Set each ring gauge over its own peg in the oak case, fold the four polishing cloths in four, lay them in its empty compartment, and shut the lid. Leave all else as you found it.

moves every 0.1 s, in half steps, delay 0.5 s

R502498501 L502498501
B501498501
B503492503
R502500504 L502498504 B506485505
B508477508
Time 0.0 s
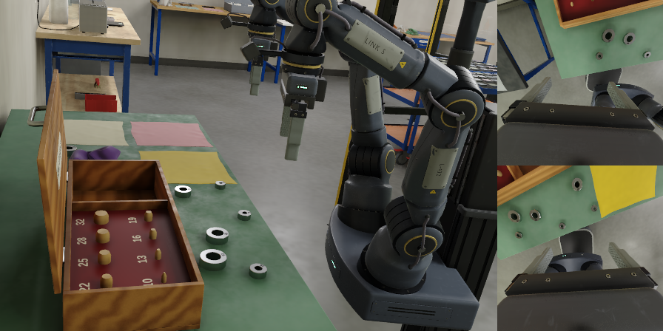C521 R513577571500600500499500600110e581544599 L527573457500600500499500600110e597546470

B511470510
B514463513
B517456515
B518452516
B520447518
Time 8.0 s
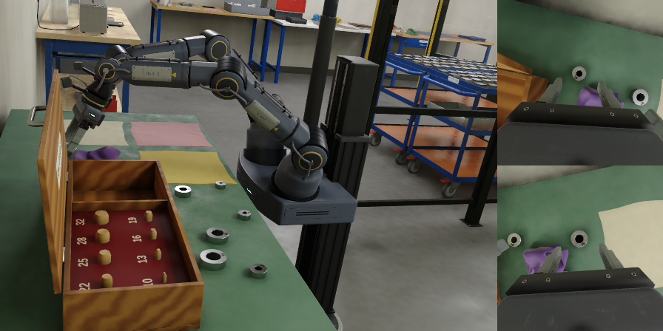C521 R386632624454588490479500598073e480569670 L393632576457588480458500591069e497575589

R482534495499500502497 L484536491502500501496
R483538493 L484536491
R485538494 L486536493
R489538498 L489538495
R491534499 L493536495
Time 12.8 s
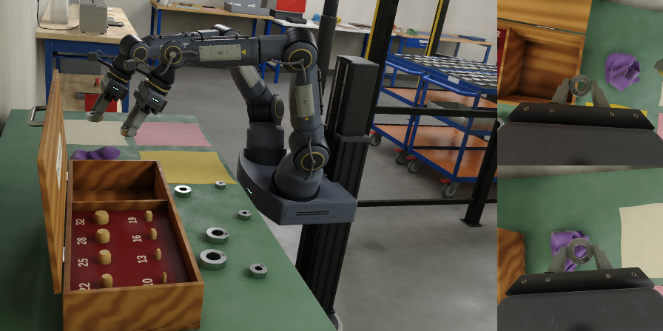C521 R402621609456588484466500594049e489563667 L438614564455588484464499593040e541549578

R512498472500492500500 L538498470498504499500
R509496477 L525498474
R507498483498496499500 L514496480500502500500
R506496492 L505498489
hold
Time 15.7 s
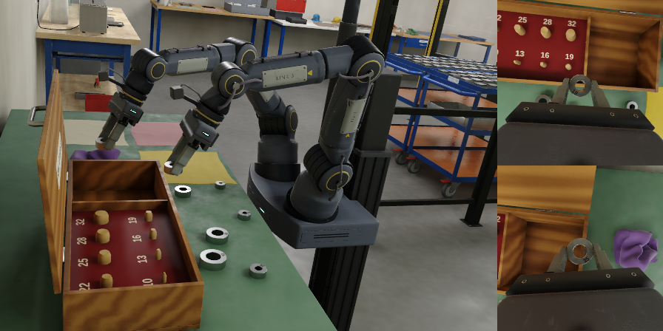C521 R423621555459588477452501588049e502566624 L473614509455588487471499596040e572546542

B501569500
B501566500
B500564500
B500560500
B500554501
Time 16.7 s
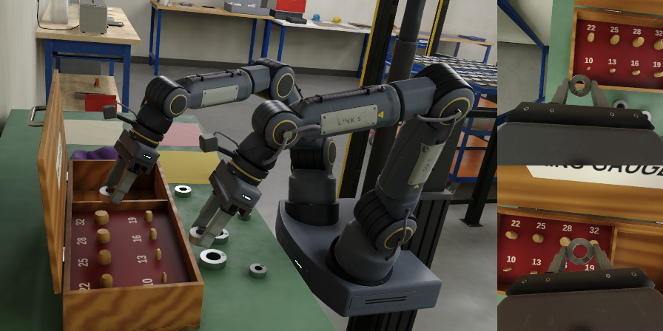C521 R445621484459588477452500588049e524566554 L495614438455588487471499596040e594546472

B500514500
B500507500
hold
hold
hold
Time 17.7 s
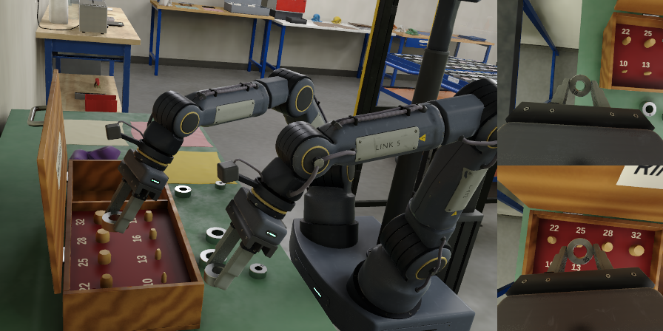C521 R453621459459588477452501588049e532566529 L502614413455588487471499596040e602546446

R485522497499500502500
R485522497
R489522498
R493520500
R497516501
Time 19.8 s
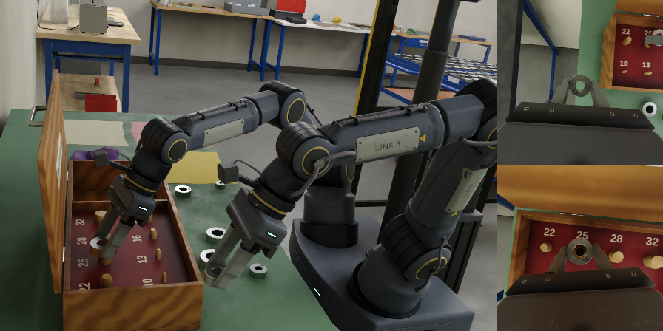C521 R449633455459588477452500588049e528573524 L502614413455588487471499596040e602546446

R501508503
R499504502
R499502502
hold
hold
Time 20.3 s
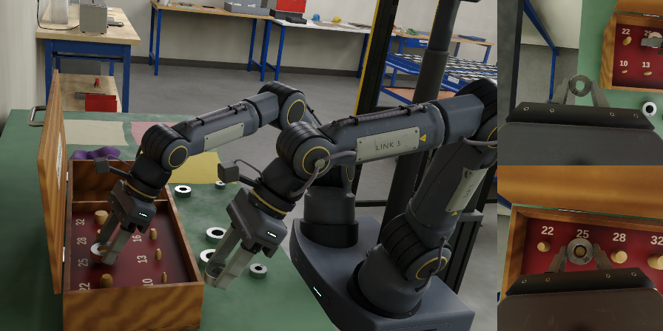C521 R449637455459588477452500588049e527573524 L502614413455588487471499596040e602546446

hold
R499500502501500503510
hold
hold
hold
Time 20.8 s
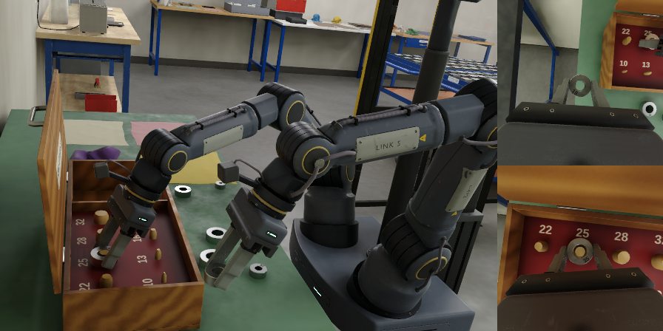C521 R449639455459588477452500588049e527574524 L502614413455588487471499596040e602546446

hold
hold
hold
hold
R503486502
R502472504
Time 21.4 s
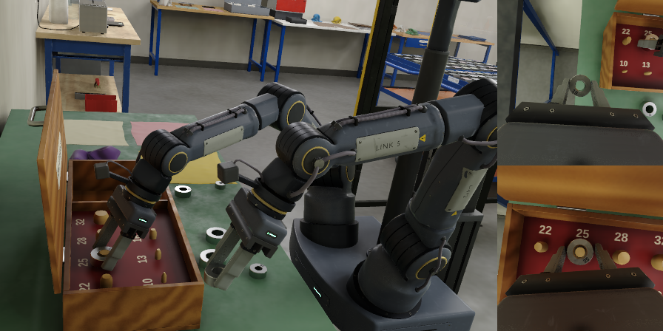C521 R449639455458588477452500588059e528574523 L502614413455588487471499596040e601546446

R502458504
R501450503
R503448507
R504450512
R506456519
R508468527
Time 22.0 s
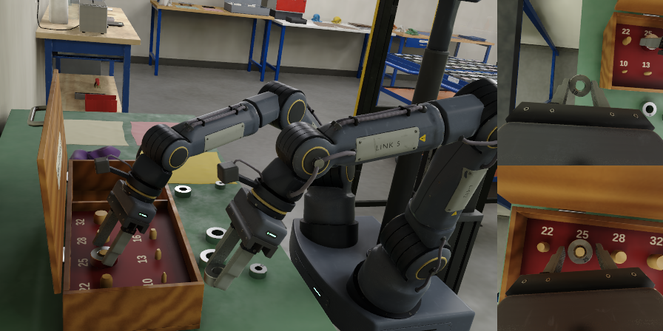C521 R449635455458588477452500588059e528573524 L502614413455588487471499596040e602546446

R510482536
R512492542
R513498548
R513498552500500500503 L501496506
R513498555 L497496512
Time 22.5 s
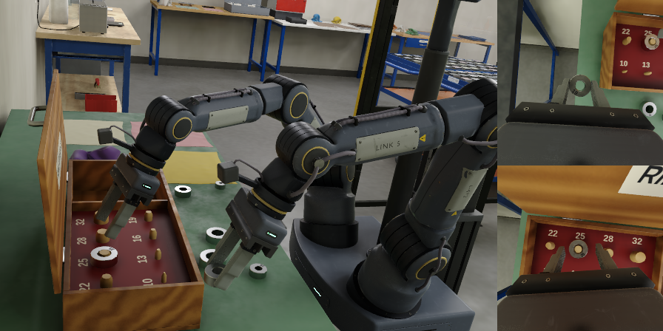C521 R449623458458588477452500587059e529570527 L502614413455588487471499596040e602546446

R515498559499498502500 L493498522500502500500
R518498563 L490498529
R517498567 L486496534499502502500
R518498573 L485496540
R518498576500500500500 L483498546500504500500
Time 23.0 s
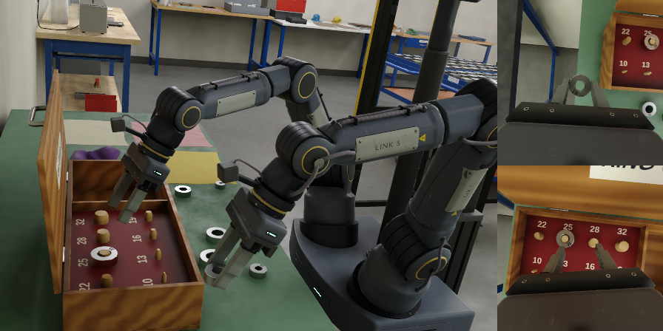C521 R452621468458588477452500587059e533560536 L502614413455588487471499596040e602546446

R520498577 L479498551
R521500580499498502503 L476498556500504500500
R520500581 L474498560500504500500
R521498582 L473496564500504500500
R522498581 L472496566500506500500
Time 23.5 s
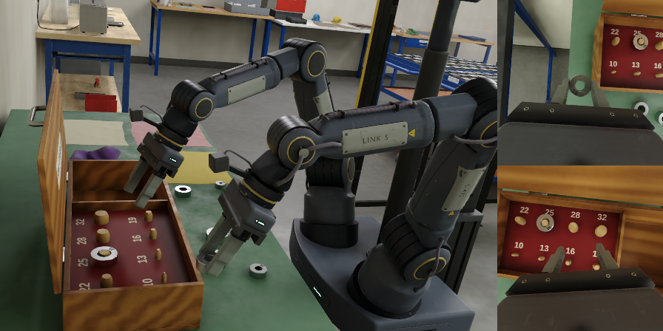C521 R456621486457587476451500587062e539551550 L498614421455588487472499596040e600546446

R522498581500498500500 L471498567499506502500
R521500582 L469498571499504502500
R521500582499500502500 L469498573500504500500
R522498578 L469498573500506500500
R522498578 L469498573502506501500
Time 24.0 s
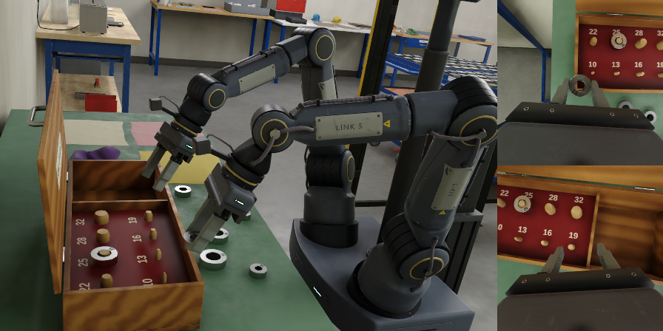C521 R462621510457587475450500586065e545545568 L490613438455589489476500597040e595547447

R520504577500498500500 L469500573502504501500
R520508574 L467504572500504500500
R519512571 L467508572499506502500
R518516566 L470510569499506502500
R517520560500500500500 L473512564
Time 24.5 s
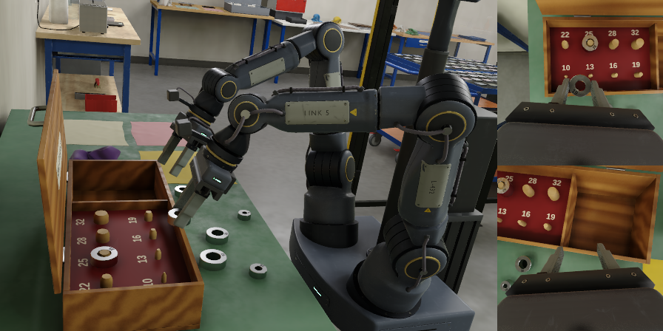C521 R467621532456586474449500586065e554543586 L481614458454588491481500598040e585547449

R515524559499498502500 L474514562500504500500
R516524555 L475516558502506501500
R515524552 L475518554
R514524543 L480518547499504502500
R512524540 L482516544
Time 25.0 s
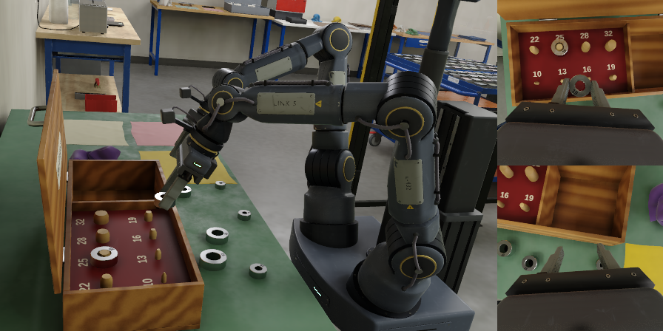C521 R471624550456586473448501585065e562545599 L473616475454588493485500599040e573549455

R511520534 L485516540500502500500
R508516527 L486516534
R508514520 L489514526502502501500
R507510512 L494510520
L499508512500502500500
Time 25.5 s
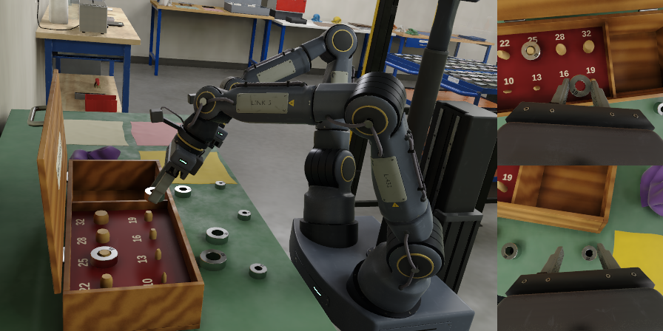C521 R475632566456585472447501585065e567546605 L465621492453588495489501599040e562552462

L501504503
L501502498
hold
hold
hold
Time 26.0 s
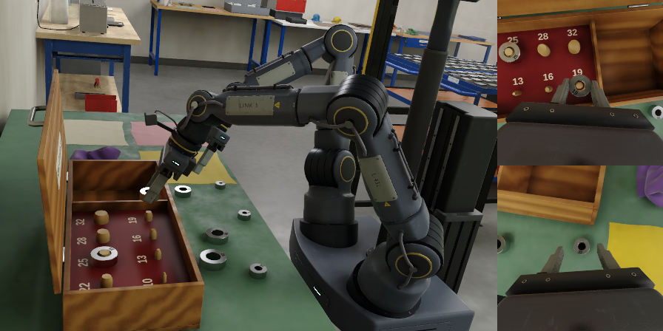C521 R477636572456585472447501585065e568547605 L461626500453588496490500600040e556555467

hold
hold
R502498497 L505498496
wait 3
L501500498
L501504498
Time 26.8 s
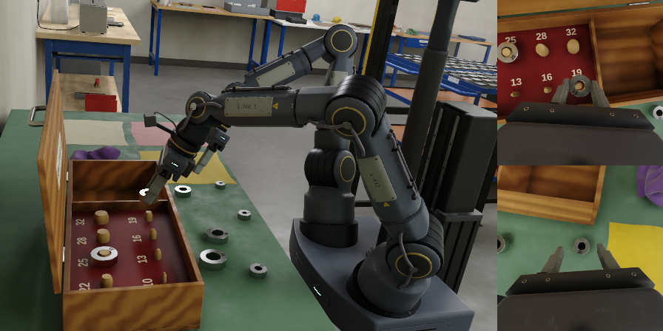C521 R477636572456585472447501585065e568547605 L461627501453588496491500600040e555555467

L501510498
L503512499
L503514499
L501518498
L501518498
L504518498
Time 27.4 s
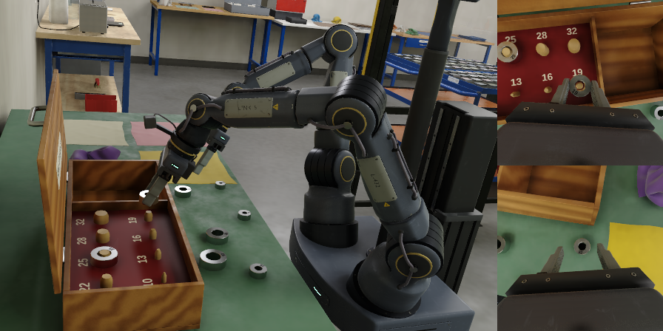C521 R477636571456585472447501585065e568547605 L461627500453588496491500600040e555555467

L504518498
L501518498
L503516499
L501516498
L501512498
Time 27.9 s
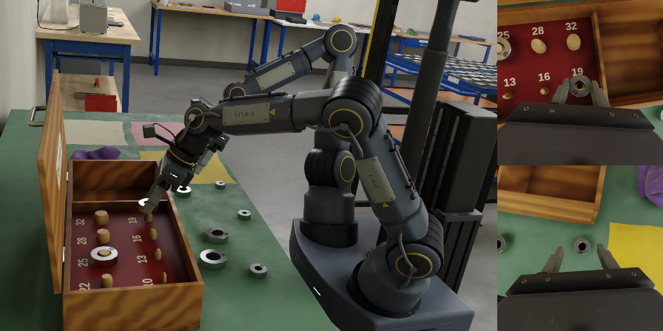C521 R477636571456585472447501585065e568547605 L461632500453588496491500600040e554556468

L501506498
hold
hold
hold
L501498498500500500510
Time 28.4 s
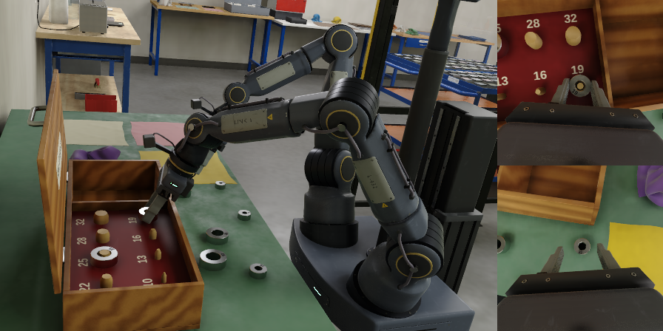C521 R477636571456585472447501585065e568547605 L461638500454588496491500600040e553557468

hold
hold
L501500498
hold
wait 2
L503488499
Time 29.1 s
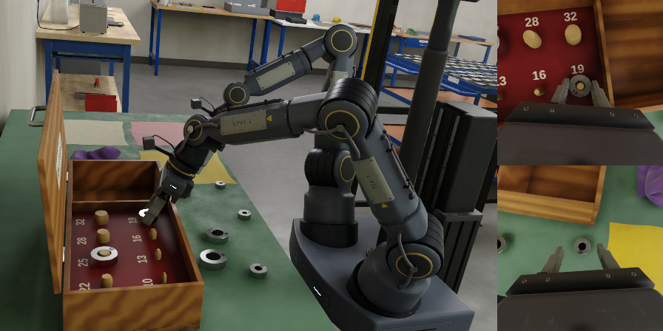C521 R477636571456585472447501585065e568547605 L461639500454589496491500600049e552557468

L503476499
L503464499
L503456499
L506454499
L511456498e515492489
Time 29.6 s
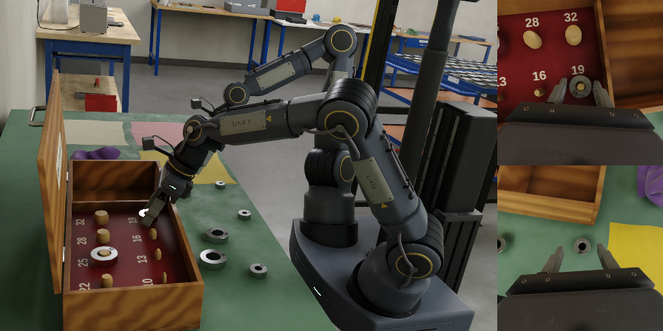C521 R477636571456585472447501585065e568547605 L461639500454589496491500600050e552557468

L522464493500498500500
L530472489501498498504
L540484488499498497500
L549496485499498497510
L555500484501498496500
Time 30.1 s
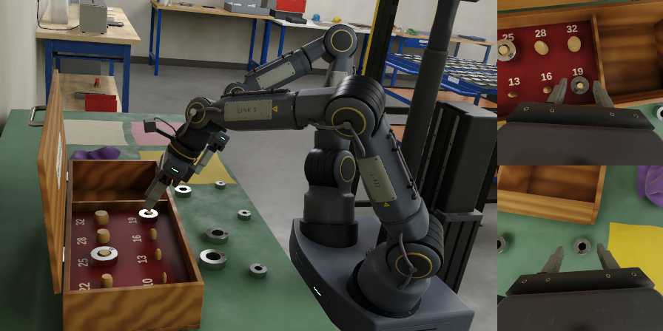C521 R477636571456585472447501585065e568547605 L461628500454588496491500600050e555555467

L560498480501496496508
L561498481501496496500
L563500482501496496506
L561508481501498496500
L558514482502498494504
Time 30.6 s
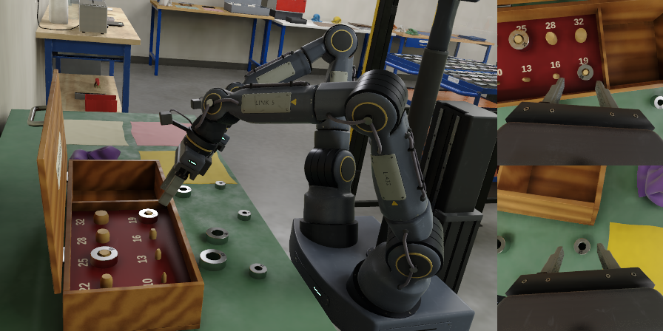C521 R477636571456585472447501585065e568547605 L471624497455589495489500599060e563551464

L555522484
L549528485501496496500
L543534486
L534538489499498497500
L525540493
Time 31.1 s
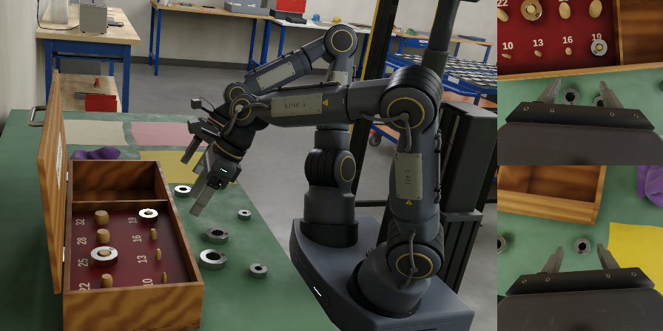C521 R477636571456585472447501585065e568547605 L486624493458591494487500599074e576547459

L515538496
L508536498
L504532501
L503524499
L503516499
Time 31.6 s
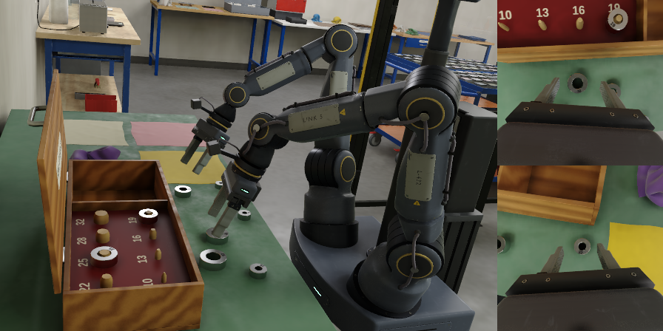C521 R477636571456585472447501585065e568547605 L499634489462592494484500599078e582546457

L503508499
hold
hold
L501506498
L498512499501500498500
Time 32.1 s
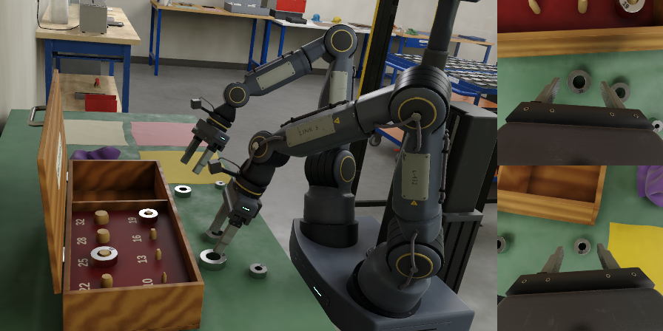C521 R477636571456585472447501585065e568547605 L500643489462592494484500599078e579546458

L498516499
L498520499
L499526497
L498526499
L500524500
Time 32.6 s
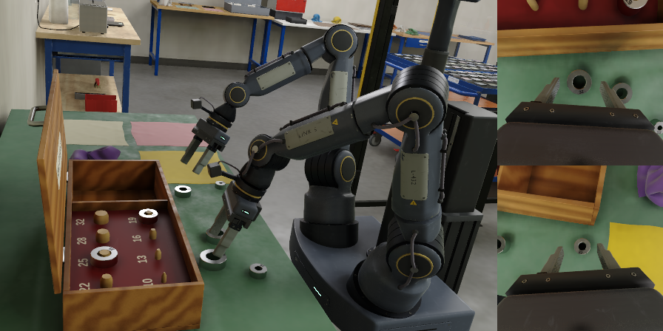C521 R477636571456585472447501585065e568547605 L500644489462592494484500599078e578546458

L503524499
L503518499
L501512498
L501506498
L503502499
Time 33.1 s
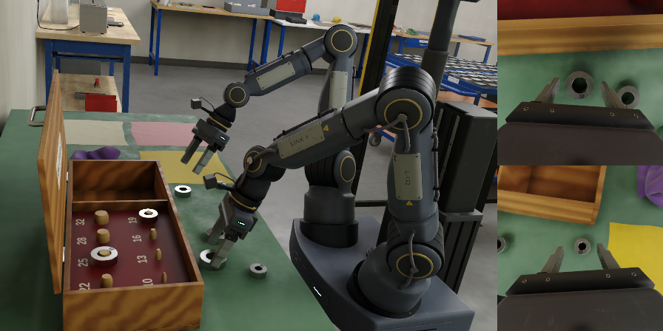C521 R477636571456585472447501585065e568547605 L499651488463593494484500599078e573548459

hold
L503498499500500500471
hold
hold
hold
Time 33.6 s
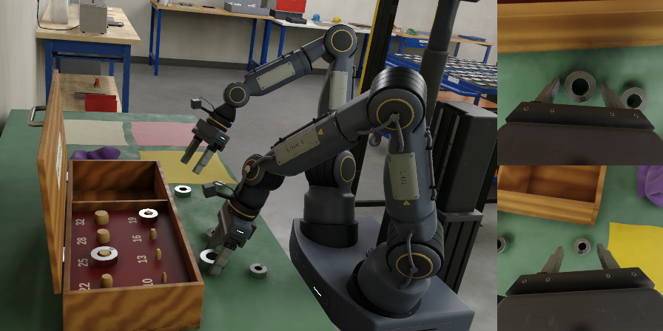C521 R477636571456585472447501585065e568547605 L499655488463593494484500599079e570548461

hold
hold
hold
L500498500500500500490
hold
hold
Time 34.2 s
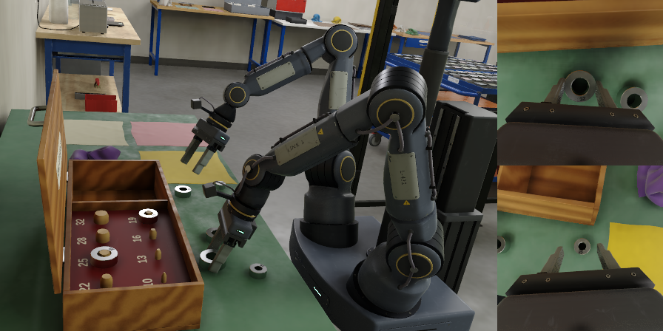C521 R477636571456585472447501585065e568547605 L499655488463593494484500599056e570548461

L503498499
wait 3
L503486499
L503474499
L503460499
L503448499
L501438498
L500434500
L502434501
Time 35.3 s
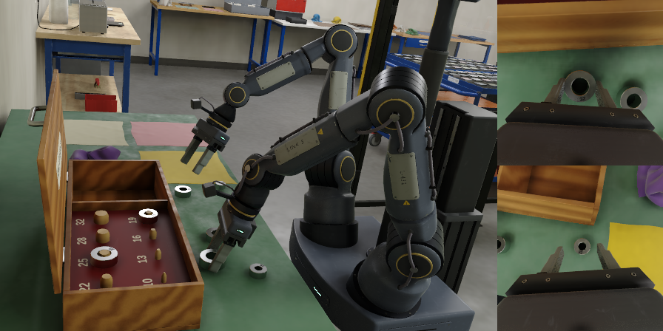C521 R477636571456585472447501585065e568547605 L499654488463593494484500599056e571548460

L500436500
L487438501
L474446502500502500500
L462456503
L452468503500502500500
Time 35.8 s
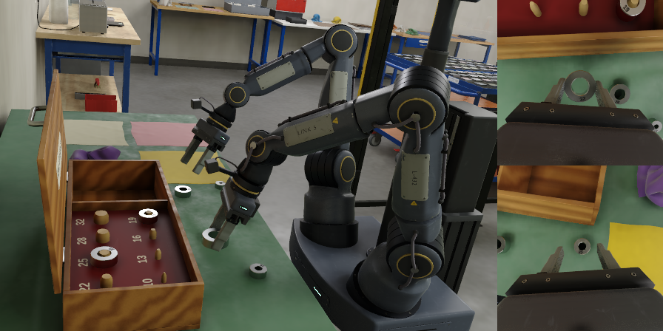C521 R477636571456585472447501585065e568547605 L499640488463593494484500599056e579546457

L442482506
L436492505501504503500
L427496504
L422498505499504502500
L418498507500504500500e426534512
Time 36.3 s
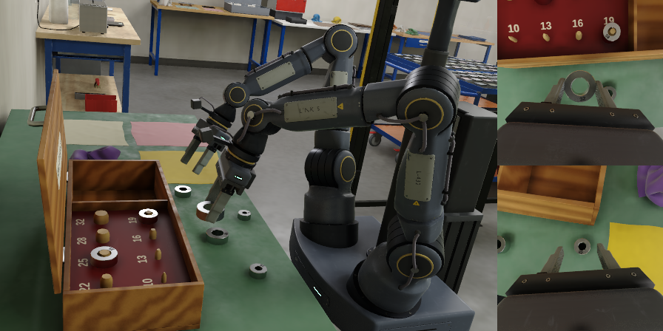C521 R477636571456585472447501585065e568547605 L494625488464593495485500599056e581546457

L415496507502504501500
L416496506501504503500
L421498506499504502500
L428500506499504502500
L433502505
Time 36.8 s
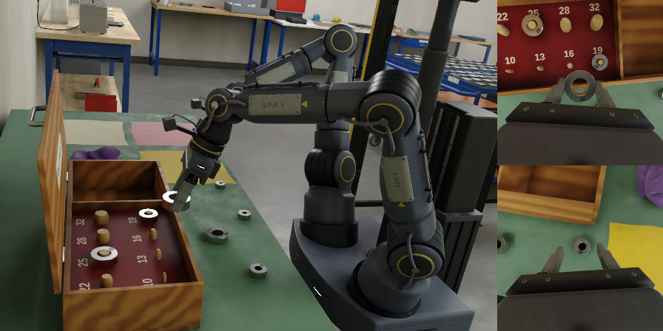C521 R477636571456585472447501585065e568547605 L475623490463593496488500599056e565551460

L442504504501504503500
L449506504
L459508503
L471508504
L487506501500502500500
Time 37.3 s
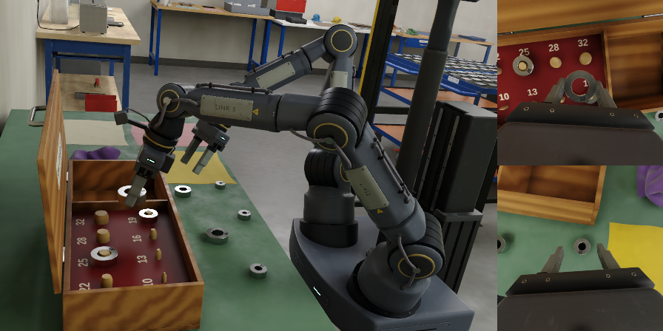C521 R476636571456585472447501585065e568547605 L451624492464593497492500600056e546562466

L498502499
L501498498
L503498499
hold
hold
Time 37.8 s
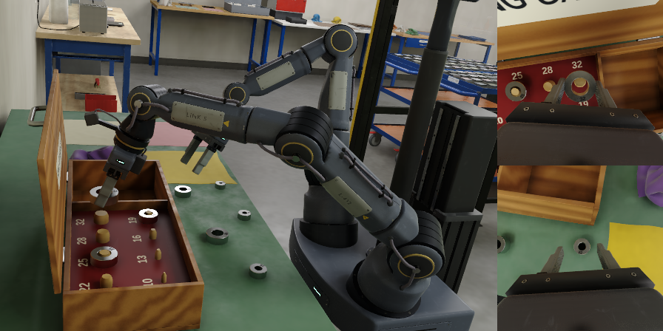C521 R476636571456585472447501585065e568547605 L438626493463593498494500600056e535574472

L503500499499500502500
L503504499
L503508499
L502510497
L502514497
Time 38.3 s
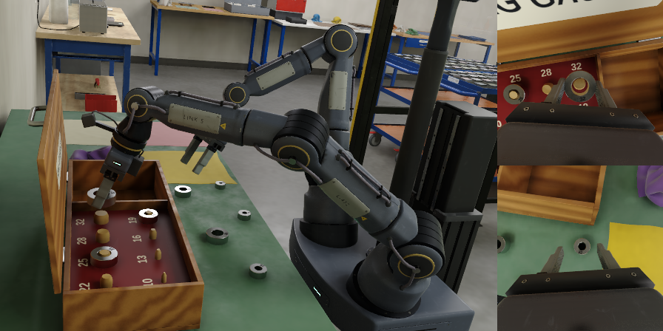C521 R477636571456585472447501585065e568547605 L437627493463593498495500600056e534575472

L504516498
L503516499
L503516499
L503518499
L504516498
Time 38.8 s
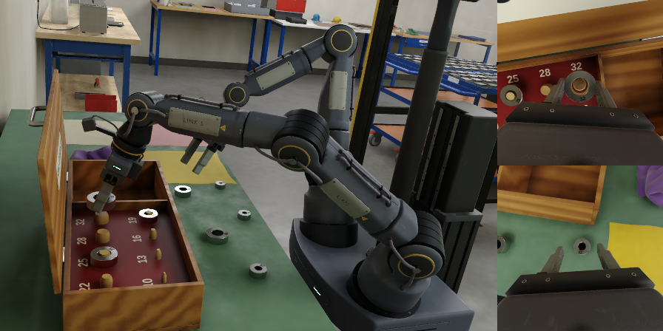C521 R477636571456585472447501585065e568547605 L437630493463593498495500600056e534575472

L504514498
L504512498
L503508499
L501506498
hold
